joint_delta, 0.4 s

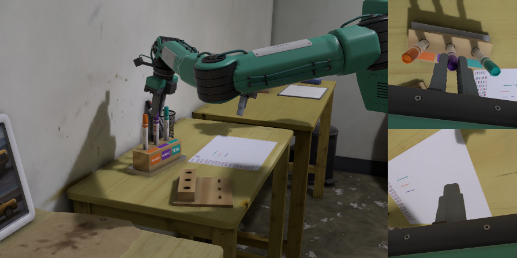R joints 74 35 -88 83 -84 63 -137, 657 -114 102, 0 43 -90, 0 -90 -43, 0. L joints 72 46 -71 85 69 -85 -140, 707 327 180, 21 1 -98, 8 -100 0, 14. Torso joints 714. Camera -248 1451 550, 56 -78 -28, -81 -59 2

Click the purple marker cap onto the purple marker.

R500497500494502501497501 L489495497489497511495486
